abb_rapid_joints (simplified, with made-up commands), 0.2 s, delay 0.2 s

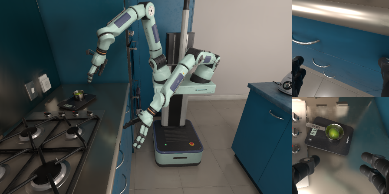R joints -31 17 -76 100 -49 67 146, 374 -671 349, -20 -44 -88, -97 22 12, 89, tips 0 -57 177, 15 55 178, -15 55 178. L joints -42 83 -4 63 59 12 2, 628 -434 60, 30 -67 -68, -91 -41 1, 152, tips 0 94 176, 15 -91 178, -15 -91 178. Torso joints 492. Camera 1334 -354 681, -89 2 -46, 3 100 -2
T_ROB_R: MoveAbsJ [-31.0,17.3,-76.3,99.7,-48.7,67.0,146.2], v10, fine, tool0;
T_ROB_R: g_MoveTo 89.3;
T_ROB_R: Set_thumb [0.0,-56.6,176.7];
T_ROB_R: Set_index [15.2,55.3,177.8];
T_ROB_R: Set_middle [-15.2,55.3,177.9];
T_ROB_L: MoveAbsJ [-42.4,83.1,-4.3,62.7,59.1,11.8,1.9], v10, fine, tool0;
T_ROB_L: g_MoveTo 152.3;
T_ROB_L: Set_thumb [0.0,94.2,175.5];
T_ROB_L: Set_index [15.2,-90.6,178.0];
T_ROB_L: Set_middle [-15.2,-90.6,178.0];
Set_torso [492.3];

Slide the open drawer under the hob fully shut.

T_ROB_R: MoveAbsJ [-30.8,17.4,-76.2,99.5,-48.6,67.0,146.1], v10, fine, tool0;
T_ROB_R: g_MoveTo 89.7;
T_ROB_R: Set_thumb [0.0,-56.9,176.7];
T_ROB_R: Set_index [15.2,54.9,177.8];
T_ROB_R: Set_middle [-15.2,55.1,177.9];
T_ROB_L: MoveAbsJ [-34.0,77.0,6.3,73.0,59.5,3.4,-4.8], v300, fine, tool0;
T_ROB_L: Set_thumb [0.0,91.4,177.0];
